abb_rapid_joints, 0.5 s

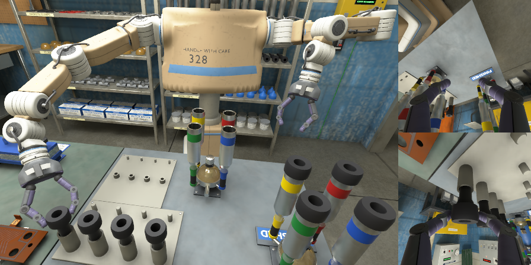R joints 71 48 -89 42 -33 29 -31, 594 -435 882, 58 41 -71, -58 82 0, 45, tips 0 -30 146, 0 31 146. L joints 109 57 -99 138 -72 -3 42, 343 248 1001, 27 -22 -94, 65 76 0, 54, tips 0 36 146, 0 -35 147. Torso joints 528. Base. Camera 950 -104 1357, -84 5 -54, 4 100 3
T_ROB_R: MoveAbsJ [71.3,47.7,-89.2,41.7,-33.4,29.0,-30.7], vmax, fine, tool0;
T_ROB_R: g_MoveTo 44.7;
T_ROB_R: Set_thumb [0.0,-30.1,146.0];
T_ROB_R: Set_index [0.0,31.2,146.5];
T_ROB_L: MoveAbsJ [108.8,56.6,-98.7,138.2,-71.8,-2.6,42.0], vmax, fine, tool0;
T_ROB_L: g_MoveTo 54.1;
T_ROB_L: Set_thumb [0.0,35.6,145.6];
T_ROB_L: Set_index [0.0,-35.2,146.5];
Set_torso [528.3];
Set_base [0.0,0.0,0.0];

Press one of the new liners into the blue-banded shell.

T_ROB_R: MoveAbsJ [77.2,52.5,-87.9,50.3,-39.5,25.2,-29.2], vmax, fine, tool0;
T_ROB_R: g_MoveTo 28.7;
T_ROB_R: Set_thumb [0.0,11.4,125.0];
T_ROB_R: Set_index [0.0,-26.2,110.8];
T_ROB_L: MoveAbsJ [108.8,56.7,-98.7,138.2,-71.8,-2.6,42.0], vmax, fine, tool0;
T_ROB_L: g_MoveTo 54.3;
T_ROB_L: Set_thumb [0.0,36.3,145.4];
T_ROB_L: Set_index [0.0,-35.5,146.6];
Set_base [0.2,-0.1,0.0];
